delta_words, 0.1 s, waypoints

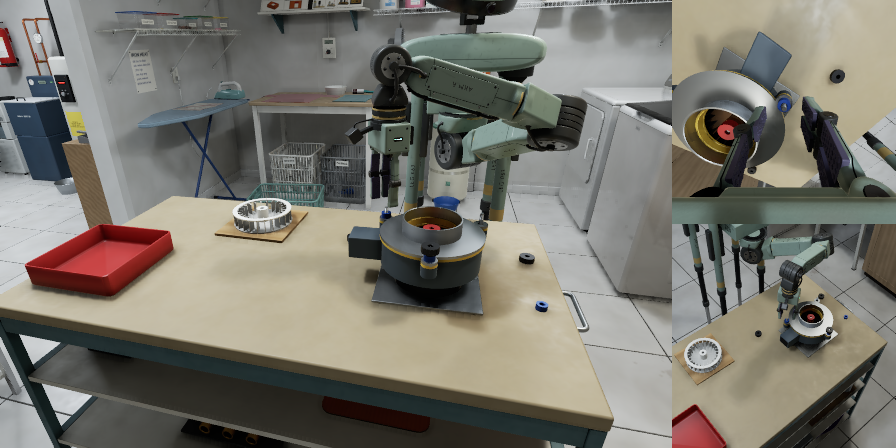R 95 292 769, 0 100 0, -32 0 95, 45. Base. Camera 456, -1 42 91, 100 3 0

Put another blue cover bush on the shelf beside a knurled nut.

R down 20 tipaway 0 B501501500
